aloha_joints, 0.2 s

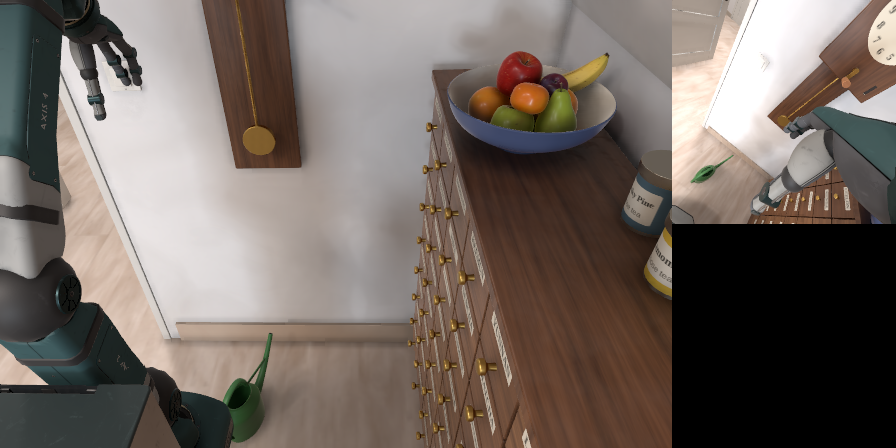R joints 0 -18 64 97 0, 335 18 449, 0 0 -100, 100 0 0, 96, tips 15 -12 123, 21 105 124, 4 106 125. Torso joints 460. Camera -342 -355 752, 77 6 -64, 4 -100 -4
[-0.008, -0.310, 1.112, 1.693, 0.007, 1.00, 0.015, -0.012, 0.123, 0.021, 0.105, 0.124, 0.004, 0.106, 0.125, 0.460]

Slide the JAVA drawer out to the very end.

[0.035, -0.306, 1.137, 1.684, -0.038, 1.00, 0.015, -0.010, 0.124, 0.021, 0.103, 0.125, 0.004, 0.103, 0.125, 0.460]
